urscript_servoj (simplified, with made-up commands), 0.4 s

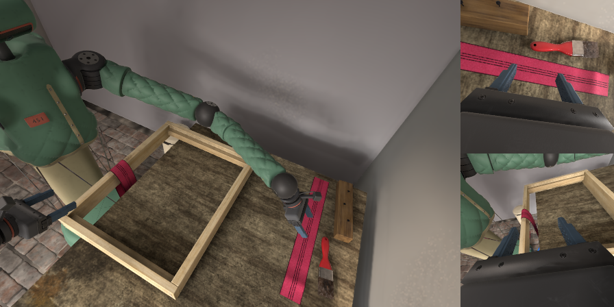R joints 49 65 -40 129 -48 62 -51, 548 -167 264, -19 90 -40, 98 21 0, 80. L joints 73 29 -63 56 -135 65 37, 1152 349 78, 60 12 -79, 20 -98 0, 80. Torso joints 616. Camera 1128 -186 890, -37 57 -73, 79 61 7
right: servoj([0.8601, 1.1293, -0.6981, 2.2459, -0.8293, 1.0893, -0.8859])
right: rq_move(69)
left: servoj([1.2770, 0.5108, -1.1020, 0.9749, -2.3511, 1.1269, 0.6509])
left: rq_move(69)
set_torso([0.616])

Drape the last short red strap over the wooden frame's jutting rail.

right: servoj([0.8601, 1.1300, -0.6978, 2.2469, -0.8293, 1.0887, -0.8856])
left: servoj([1.2546, 0.4573, -1.1109, 0.8493, -2.3553, 1.0363, 0.6140])
